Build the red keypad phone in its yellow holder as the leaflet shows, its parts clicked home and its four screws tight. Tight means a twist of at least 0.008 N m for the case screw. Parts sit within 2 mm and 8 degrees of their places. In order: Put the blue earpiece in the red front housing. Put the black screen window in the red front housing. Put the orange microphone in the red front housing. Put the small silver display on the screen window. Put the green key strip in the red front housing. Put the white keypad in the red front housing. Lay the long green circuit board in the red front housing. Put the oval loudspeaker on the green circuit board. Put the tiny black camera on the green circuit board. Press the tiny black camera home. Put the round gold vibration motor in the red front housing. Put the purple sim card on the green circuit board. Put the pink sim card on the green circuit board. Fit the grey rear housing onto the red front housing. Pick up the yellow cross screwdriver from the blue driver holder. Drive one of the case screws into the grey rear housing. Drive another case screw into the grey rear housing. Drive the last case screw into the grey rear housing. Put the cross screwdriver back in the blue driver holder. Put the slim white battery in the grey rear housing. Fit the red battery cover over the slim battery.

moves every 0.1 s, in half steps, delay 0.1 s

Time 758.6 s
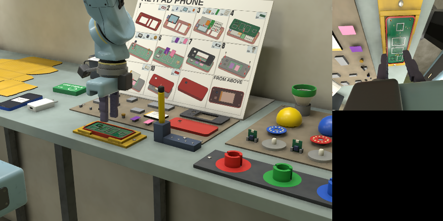C520 R464597514495599491465490407031e443479476

R494494560477414535500e547558547
R491496558479418539500
R493498556481422544500
R493500554485428546500
R493502554487432548500
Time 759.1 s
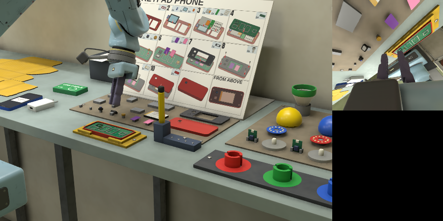C520 R462595529478590461546474415020e454494489

R493504550489438548500e524576559
R495508546491446548500e519576554
R497512534495458540500e509562548
R497514524497472528500e503546536
R498512512498486514500
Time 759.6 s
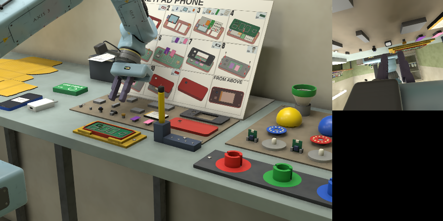C520 R461597541469575442587497450020e459513504

R500510502
R500506498
R500504500500500500500
hold
hold
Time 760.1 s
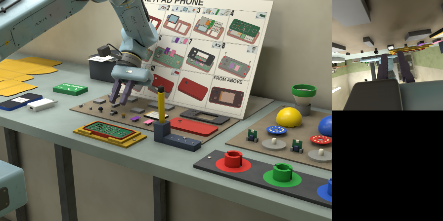C520 R461599542468573440588500453020e460517507

hold
R496512490
R490522482
R492520482
R496512490
hold
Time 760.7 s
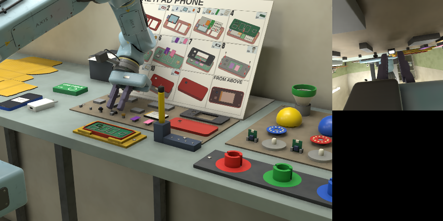C520 R459602539468573440588500453020e461517506

hold
R500500500500500500495
hold
hold
hold
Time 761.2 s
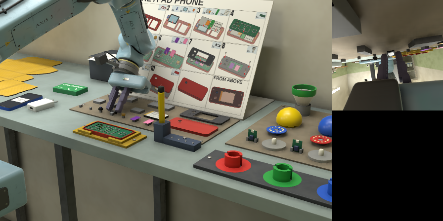C520 R459603539468573440588500453016e461517506

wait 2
R500492500
R500482496502500500500
R496472484508502494500
R493470470518504488500e503442442
R489476452529506479500e510430410
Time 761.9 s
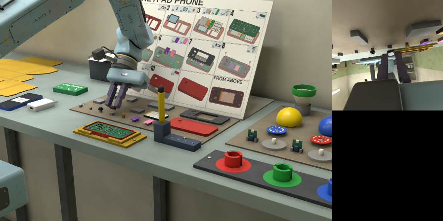C520 R458598536471579445588499452016e461510499

R484484438537508475500e503418390
R482492432543508473500e487416388
R482498434545508473500e475420393
R482504434543508475500
R484508438541508475500
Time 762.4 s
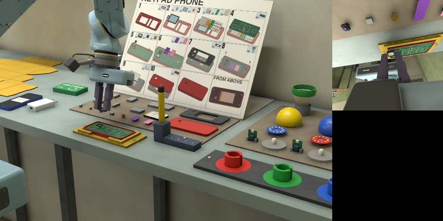C520 R454596520488597477584498445016e459492476

R487514452536506481500
R489518468524504487500
R496516482514502494500
R498512494
R500508498
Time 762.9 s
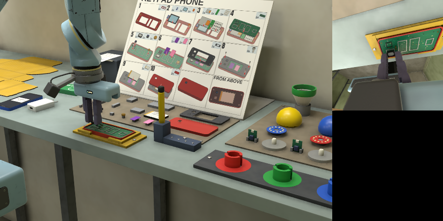C520 R451600510501600501581500442016e451482464

hold
R500502502
hold
hold
hold
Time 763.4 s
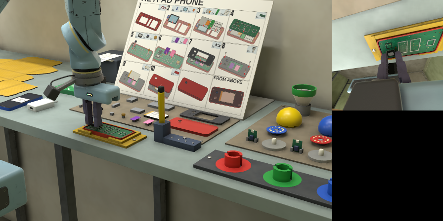C520 R451601510501600501581500442016e451482465

R498500498
R494502496502500500500
R494504496
R498504498
hold
hold
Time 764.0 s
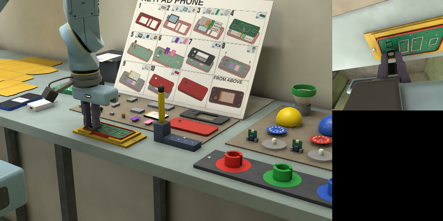C520 R451602510501600502581500442016e451482465

hold
R500502500
R500504500
hold
R500500500500500500503
R500500500
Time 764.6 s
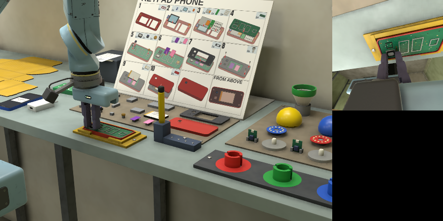C520 R451602510501600502581500442016e451482466

hold
hold
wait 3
R498496502
R498490502
R500484504
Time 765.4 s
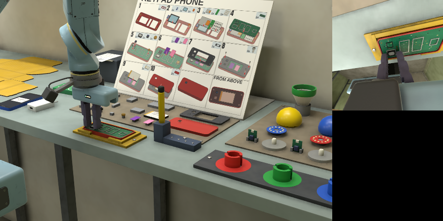C520 R450602510501600502581500442019e451482466

R500474516
R501468534
R501472556e504506512
R502480574500500500494
R502490584
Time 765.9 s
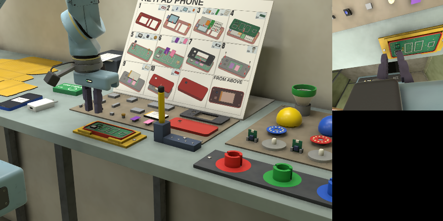C520 R451595519501600502581500442019e449481465

R502496586
R502502576
R502508568
R501514550498500500500
R501516532
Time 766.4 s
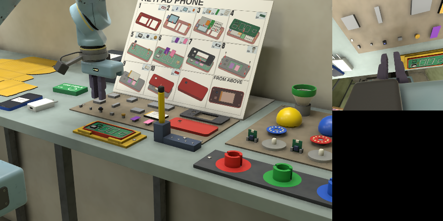C520 R451595540501600501581500442013e452487479

R500514516
R500510504
R502506500
hold
hold
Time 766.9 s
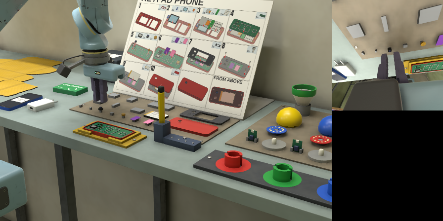C520 R452598543500600500581500442013e454491484

hold
R500514500e510512504
R498528500
R500526500
R500516500
hold
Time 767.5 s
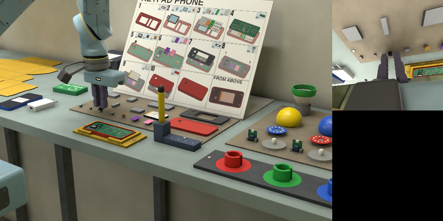C520 R452602543500600501581500442013e456493485

hold
R498500500500500500496
hold
R500500500
hold
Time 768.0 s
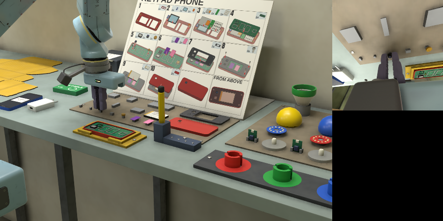C520 R451603543500600501581500442008e456494486

hold
hold
R500490500
R500480496
R503474476
R505474452
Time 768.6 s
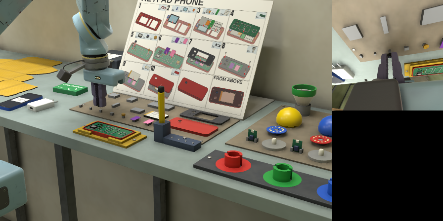C520 R451600542500600501581500442008e455492485

R508478428
R508488414
R510498412e494476434
R508506420
R507514442
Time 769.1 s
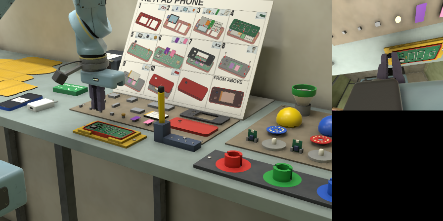C520 R454597522501600501581500442008e452484470

R503518464
R502516482
R500512494
R500508502
hold
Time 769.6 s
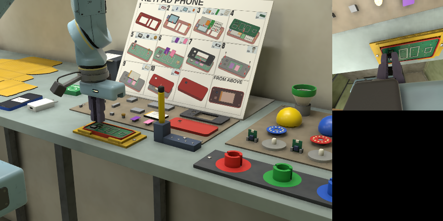C520 R454601515501600501581500442008e453484466

hold
hold
R504502498
R506502496500502500500
R504502496
R500504498
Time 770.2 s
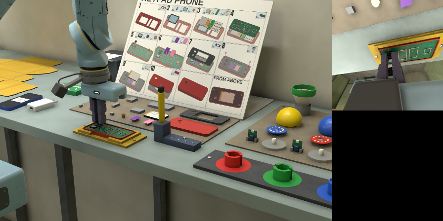C520 R455601514501600501581500441008e453484466

hold
hold
hold
R500502500
R500504500
hold
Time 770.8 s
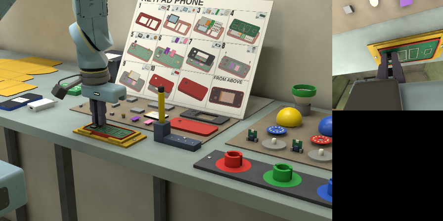C520 R455602514501600501581500441008e453485466

R500502500500500500503
hold
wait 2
R500498502
hold
R498490502
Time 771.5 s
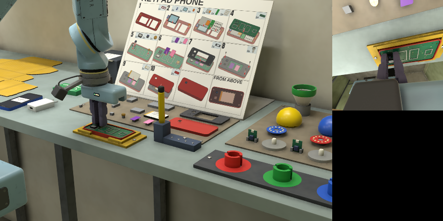C520 R455602514501600501581500441011e454485466

R500482500
R508488494
R516500488
R512508490
R504510496
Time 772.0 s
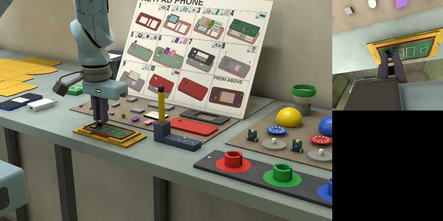C520 R457600513501600501581500441011e453484464

hold
hold
hold
R500506500
R500510500
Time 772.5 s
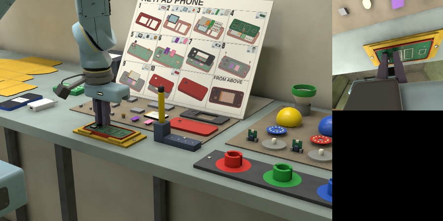C520 R457601513501600501581500441011e454484464

hold
hold
R500514500
R500516500
R500518500
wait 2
R500522500
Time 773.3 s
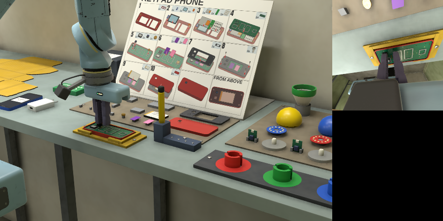C520 R457601512501600501581500441011e454484465

R500524500
hold
hold
R500528500
R500532500
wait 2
R500520500
R500508500
R500504500
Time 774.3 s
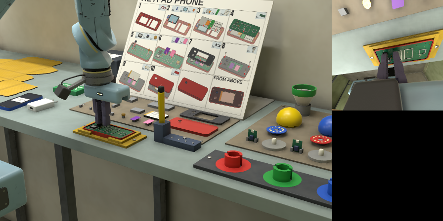C520 R457601513501600501581500441011e453484464

R500502500e506504498
hold
R500502500
hold
hold
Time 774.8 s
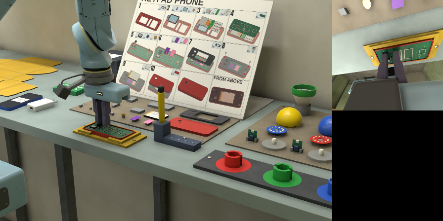C520 R457601513501600501581500441011e454485464

R500492502500502500500
R502480504500508500500
R508472514500530500500
R515472526500558500500
R523478537500582500500
R527484543500598500503e493500532
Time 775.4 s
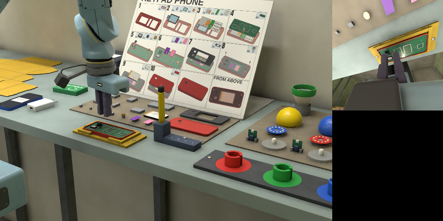C520 R459596516501600500564500424011e451482464

R527492545500604500500e497504536
R527498547502606500500e495508542
R527504545500600500500e495510544
R525508539500588500500e497512542
R519514530500570500500e501512536
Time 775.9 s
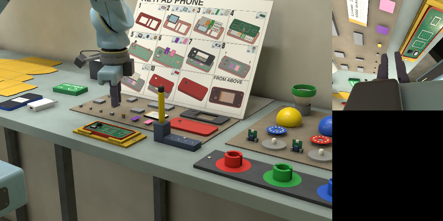C520 R466594527500600501476501403014e449483474

R511516520500548500500
R506514510500524500500
R502512504
R500508500
R500504500500500500500
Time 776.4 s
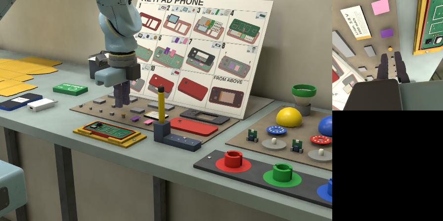C520 R469597532500600501441501419014e450486481

hold
hold
R500516500
R500528498
R500526498
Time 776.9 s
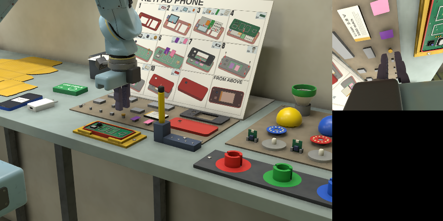C520 R469600532500600501441501419014e450487482

R500516500
hold
hold
hold
R500500500500500500494
hold
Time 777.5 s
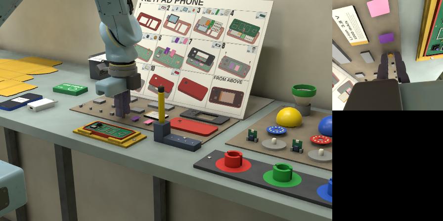C520 R469603532500600501441501419014e451489484

hold
hold
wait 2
R500490498
R502478494
R501472472
